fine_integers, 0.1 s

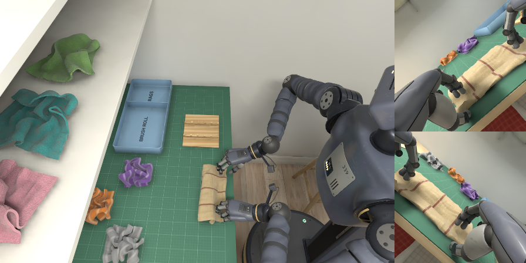R 416 -176 805, 40 9 -91, 89 18 41, 32, tips 15 23 124, 23 70 125, 6 71 125, -10 40 66, -21 39 59. L 420 7 804, 40 -9 -91, -89 19 -41, 32, tips 15 -23 124, 24 -70 126, 6 -70 125, -10 -41 66, -21 -39 60. Base. Camera 513 447 1840, 3 -63 -78, -100 -4 0
41629,-17579,80479,17930,22042,4741,3248,1468,2282,12447,2337,7004,12538,633,7056,12504,-985,3981,6596,-2129,3894,5941,41972,735,80422,-17903,22068,-4703,3207,1469,-2317,12401,2363,-7019,12556,630,-7031,12548,-966,-4064,6633,-2137,-3923,5951,0,0,0

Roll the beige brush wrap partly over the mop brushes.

42445,-17606,80417,17928,22022,4744,3322,1481,2203,12503,2334,7012,12536,629,6988,12501,-992,3983,6610,-2144,3911,5902,42745,767,80361,-17911,22044,-4697,3353,1558,-2212,12459,2360,-6948,12554,627,-6963,12545,-968,-4068,6648,-2117,-3923,5953,6,0,-1
